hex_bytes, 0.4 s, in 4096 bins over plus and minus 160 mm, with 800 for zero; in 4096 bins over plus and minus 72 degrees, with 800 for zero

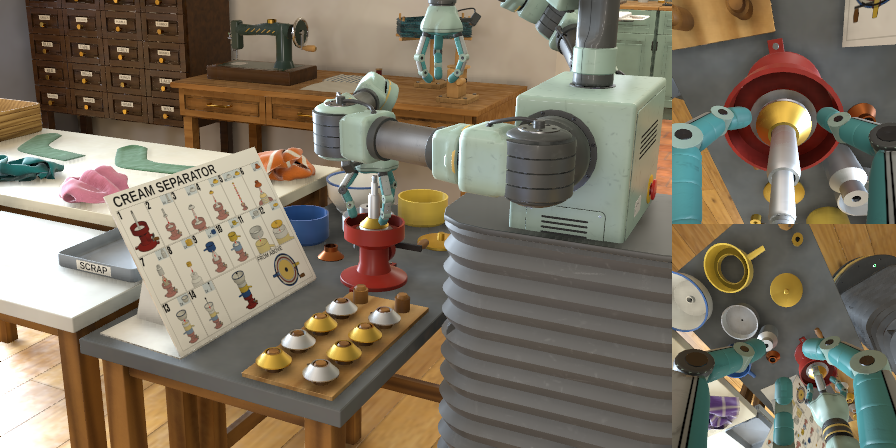R 225 294 1904, 0 100 0, -1 0 -100, 39, tips 0 -28 146, 24 14 146, -24 14 146. L 75 537 1689, 0 100 0, -99 0 13, 67, tips 0 42 147, 36 -21 147, -36 -21 147. Base. Camera 675, 0 32 95, 100 0 0

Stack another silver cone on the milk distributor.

800800800800800800B7E8008008008008008008008008008017F54CC800800800860800800800800800800800800800800800800
